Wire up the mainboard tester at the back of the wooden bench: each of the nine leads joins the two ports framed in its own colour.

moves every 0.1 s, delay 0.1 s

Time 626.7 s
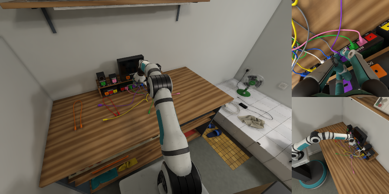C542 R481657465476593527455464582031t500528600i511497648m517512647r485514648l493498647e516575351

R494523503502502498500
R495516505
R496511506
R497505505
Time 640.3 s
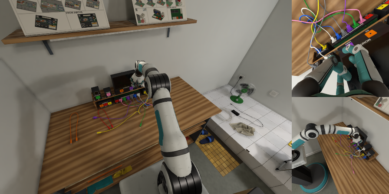C543 R478659469480593530456465582049t500528600i521493646m521528647r480528647l478494646e514575354

R493498481500477493500
R488501476499472491500
R484505474498469491500
R482508473498469492500
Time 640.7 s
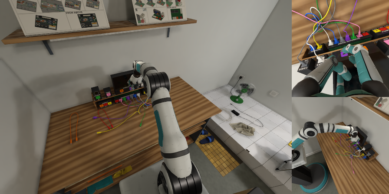C543 R475659462482595523430471565049t500528600i521493646m521528647r480528647l478494646e513572352

R482510472498469493500
R481510471497468494500
R480511471497468494500
R479513471497469495500
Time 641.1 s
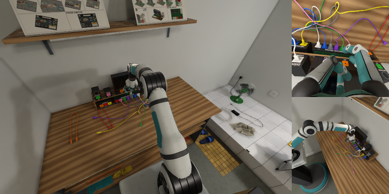C543 R466664448484598510404482520049t500528600i521493646m521528647r480528647l478494646e509571350

R479513472496469496500
R479514471496469496500
R479514472496469497500
R478514472496468498500
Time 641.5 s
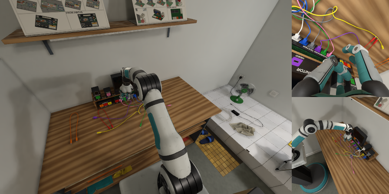C543 R457670435489599499404489475049t500528600i521493646m521528647r480528647l478494646e503572349

R478515472496468498500
R479516472496468499500
R479515473496469499500
R479515473495469500500
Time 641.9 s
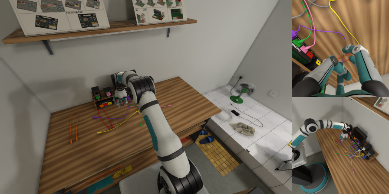C543 R447677423494599489426488434049t500528600i521493646m521528647r480528647l478494646e497575348

R480516473495468500500
R480516474495468501500
R480517475495469502500
R480517475495469502500
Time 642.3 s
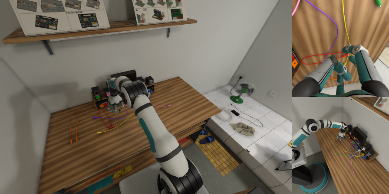C543 R439684413501598481459483410049t500528600i521493646m521528647r480528647l478494646e490580347

R481517476494469502500
R481518477494469503500
R484519479494469503500
R486517482494470503500
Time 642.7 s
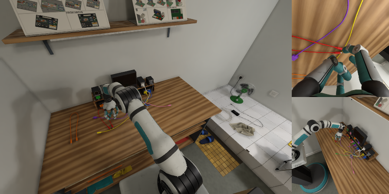C543 R430693402509596475510474404049t500528600i521493646m521528647r480528647l478494646e482587345

R491514488495476503500
R496510493496484503500
R499504497498492502500
R501500499499497501500
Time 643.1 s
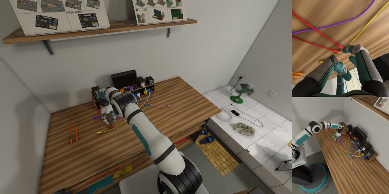C543 R426699397514595471540468414049t500528600i521493646m521528647r480528647l478494646e478594345

hold
hold
hold
hold
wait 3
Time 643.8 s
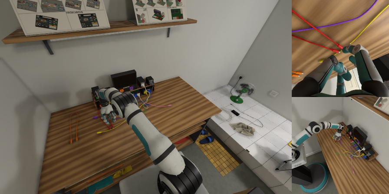C543 R426699397514595471541468415049t500528600i521493646m521528647r480528647l478494646e478595345

Ri512496500m494492499r506492499l488495500
Ri515495501r506492500l485494502
Ri526492506m494493500l474491506
Ri526492504l474492504
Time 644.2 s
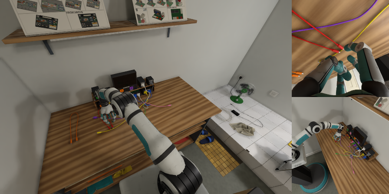C543 R426699397514595471541468415041t500528600i529491646m517523647r483523647l470490647e478595345

Ri526491502l473491502
Ri527491499l473491499
Ri527491497l473491496
Ri527491494l473491494
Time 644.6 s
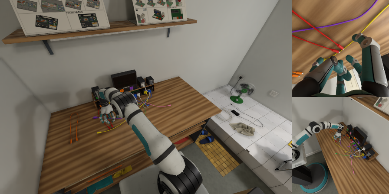C543 R426699397514595471541468415035t500528600i564479651m514520647r485520647l435479651e478595345

Ri526492491l474492491
Ri526492488l475492488
Ri525492486l477493486
Ri520493486l481494486
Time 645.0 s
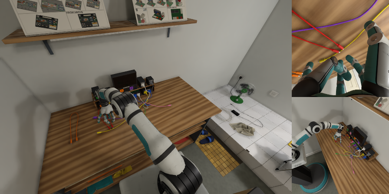C543 R426699397514595471541468415035t500528600i595469641m514520647r485520647l404469641e478595345

R502500500
R501506499500499500500
R501512499500498500500
R500515499
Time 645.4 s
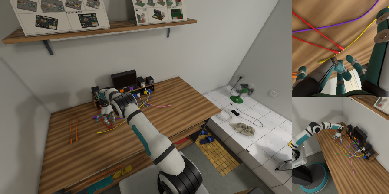C543 R426701397514595471542468415035t500528600i611464630m514520647r485520647l390465631e477596345

R500515499501498501500
R500515499501498501500
R500514499500498500500
R501508499
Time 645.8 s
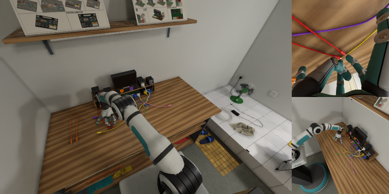C543 R426708397515595472545468416035t500528600i611464630m514520647r485520647l390465631e476600346

hold
hold
R501499500
hold
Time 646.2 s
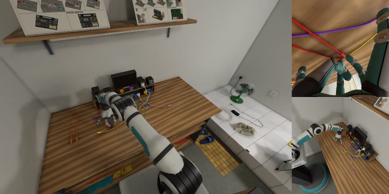C543 R426709397515595472545468417035t500528600i611464630m514520647r485520647l390465631e476602346

hold
R501503499
R501507499
R501508499
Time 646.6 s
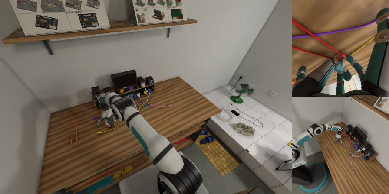C543 R426711397515595472545468417035t500528600i611464630m514520647r485520647l390465631e476603346

R501505499
R501503499
hold
hold
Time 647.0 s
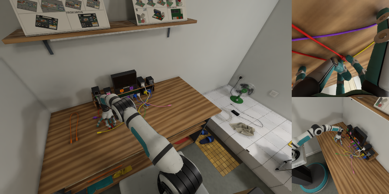C543 R426713397515595472545468417035t500528600i611464630m514520647r486520647l390465631e475605346

R501499500
hold
hold
hold
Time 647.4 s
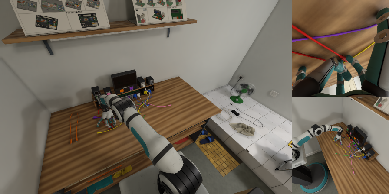C543 R426713397515595472545468417035t500528600i611464630m514520647r486520647l390465631e475605346

hold
hold
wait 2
Rm497496500r503496500
hold
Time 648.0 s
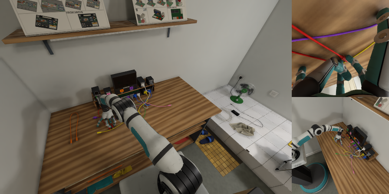C543 R426713397515595472545468417035t500528600i611464630m514520647r486520647l390465631e475605346

Rm497496500r503496500
Rm497496500r503496500
Rm497496500r503496500
Rm497496500r504496500
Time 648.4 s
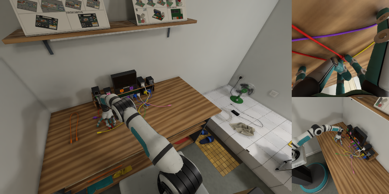C543 R426713397515595472545468417030t500528600i611464630m512517648r488517647l390465631e475605346

Rm497496500
Rm496495499r505497499
Rm494494497r506495498
Rm493492495r507494496
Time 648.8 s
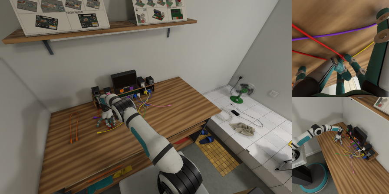C543 R425713397515595472545468417028t500528600i611464630m512516649r489515649l390465631e475606347

Rr509493495
R502502499r509494495
Rr510495495
Rr511497495
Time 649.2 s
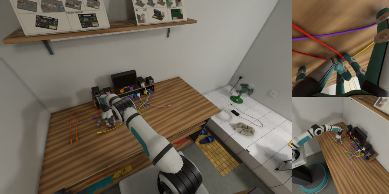C543 R425713397515595472545468417024t500528600i611464630m512512648r490511647l390465631e475606347

hold
R501501500m494497498r511498496
R501500500r510499496
hold
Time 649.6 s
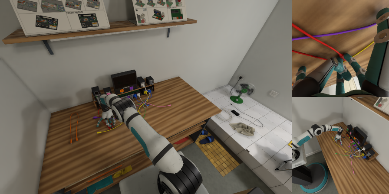C543 R425713397515595472545468417023t500528600i611464630m512512648r491510647l390465631e475606347

R502500499
R502499499
R502498499
hold
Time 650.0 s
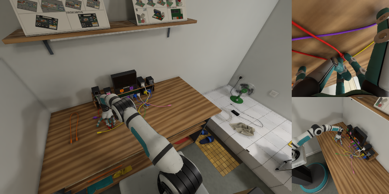C543 R425713397515595472545468417023t500528600i611464630m513512648r492510646l390465631e475605346

R502498500r500502501
Rr499504502
Rr499505503
Rm494498498r502505501
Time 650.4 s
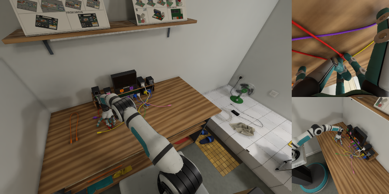C543 R426712397515595472545468417023t500528600i611464630m513511648r491510646l390465631e476605346

Rr506502499
R501499499r509500497
hold
hold
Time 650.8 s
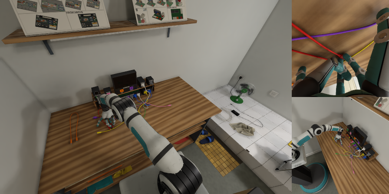C543 R426712397515595472545468417025t500528600i611464630m511511648r490515648l390465631e475605346

R501498499
R501497499
hold
R502497500
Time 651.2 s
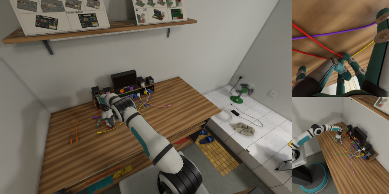C543 R426712397515595472545468417024t500528600i611464630m511510648r492515648l390465631e475604346

R502495500
R502493499
R501493499
R501491499
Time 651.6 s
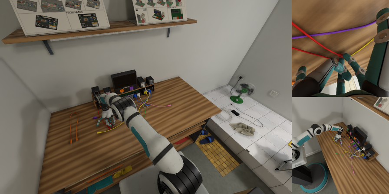C543 R426710397515595472545468417024t500528600i611464630m511510648r492516648l390465631e476603346

R501489500
R501489500
R501491499
R501493499
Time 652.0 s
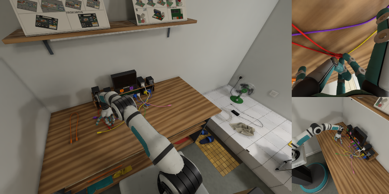C543 R426707397515595472545468417023t500528600i611464630m511509647r493516648l390465631e476601346

Rr497496500
hold
R502498499r497497500
hold
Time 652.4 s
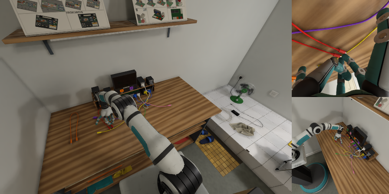C543 R426705397515595472545468417020t500528600i611464630m507509646r493513647l390465631e476600346

hold
Rm501502500r498502500
Rm503504500r497504500
hold
Rm503504500r497504500
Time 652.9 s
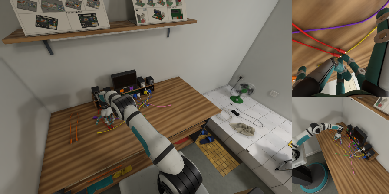C543 R426705397515595472545468417022t500528600i611464630m508511646r491513647l390465631e476599345

Rm503504500r497504500
Rm503504500r497504500
Rm503504500
Rm503504501
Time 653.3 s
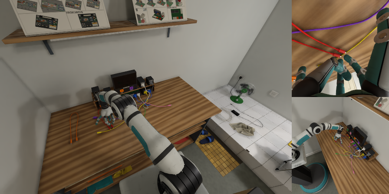C543 R426705397515595472545468417030t500528600i611464630m511515646r487518647l390465631e476599345

Rr499501500
hold
Rm501501500
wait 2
R503505496500499500500
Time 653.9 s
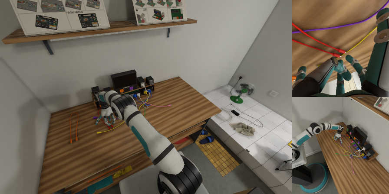C543 R426705397515595472545468417034t500528600i611464630m514519647r486519647l390465631e476599345

R505512493
R505514494500499500500
R503512498
R501509499
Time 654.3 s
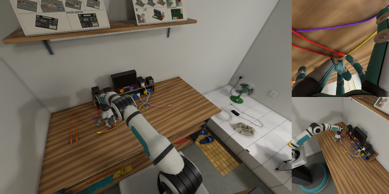C543 R427710395516595472546468417035t500528600i611464630m514519647r486520647l390465631e476600345

R501505499
R500502498
R498500498
R496500497
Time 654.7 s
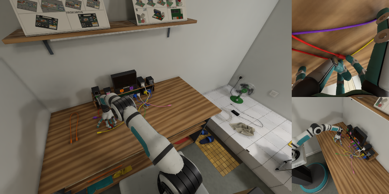C543 R427713395516595472546468417035t500528600i611464630m514519647r486519647l390465631e475602346

R497499497
R498499499
hold
R501499502
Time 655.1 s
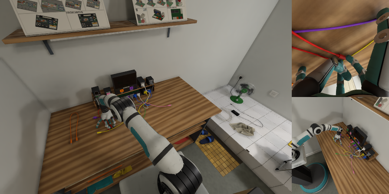C543 R425713394516595472546468417035t500528600i611464630m514520647r486519647l390465631e475603345

R501499504
R500499505
R499500504
R499500502
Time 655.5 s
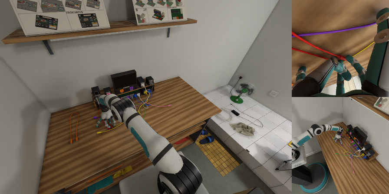C543 R425713396516595472546468417035t500528600i611464630m514520647r486519647l390465631e475605346

hold
hold
hold
R500499500500498501500
R498500500501496501500
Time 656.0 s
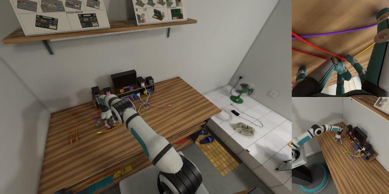C543 R424713396516595472546468417035t500528600i611464630m514520647r486519647l390465631e475606346

hold
R500499500500499500500
hold
hold
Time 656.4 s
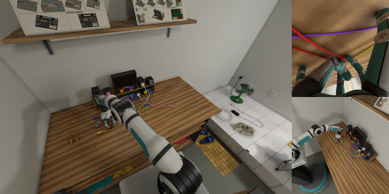C543 R423713397516595473549469419035t500528600i611464630m514520647r486519647l390465631e474607346

hold
Rm497496500r503496500
hold
Rm497496500
Rm497496500r503496500
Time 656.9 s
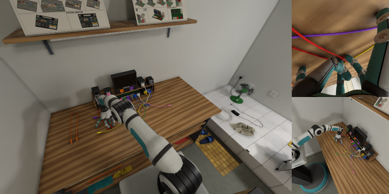C543 R423713397516595473549469419032t500528600i611464630m513518647r487518647l390465631e474607346

Rm497496500r503496500
Rm496497500r504497500
Rm495496499r505496499
Rm494495498r506495498
